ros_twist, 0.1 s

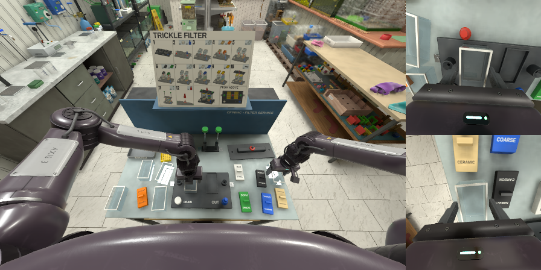R 408 -388 37, 0 0 -100, 4 100 0, 74. L 362 57 60, 0 0 -100, -1 -100 0, 70. Base. Head 0 52. Camera 131 -2 730, 61 0 -79, 0 -100 0

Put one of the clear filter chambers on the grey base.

right_twist: {linear: {x: 0.000, y: 0.000, z: 0.000}, angular: {x: 0.00, y: 0.00, z: 0.00}}
right_gripper: {position: 0.055}
left_twist: {linear: {x: 0.000, y: 0.000, z: 0.000}, angular: {x: 0.00, y: 0.00, z: 0.00}}
left_gripper: {position: 0.071}
cmd_vel: {linear: {x: 0.000, y: 0.000}, angular: {z: 0.00}}
head: {pan: 0.00, tilt: 0.00}
